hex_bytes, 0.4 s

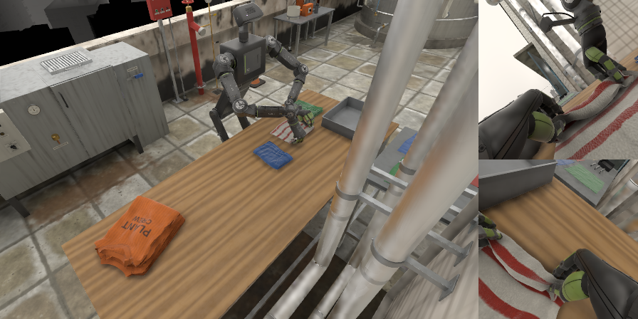R 331 1083 1330, -13 95 29, 77 28 -57, 4, tips 16 34 126, 24 53 126, 3 54 127, -13 49 123, -28 50 109. L 431 1076 1460, 42 67 -61, -36 75 56, 2, tips 18 -44 122, 23 -62 126, 3 -60 125, -13 -55 122, -28 -56 110. Base. Camera 1113, -3 68 73, 100 4 0

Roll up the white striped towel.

7EC8C97BB800800800FFF8008008008008008008008008008008008008008008007CF7658BB7BC81A7EAFFF800800800800800800800800800800800800800800800800800800
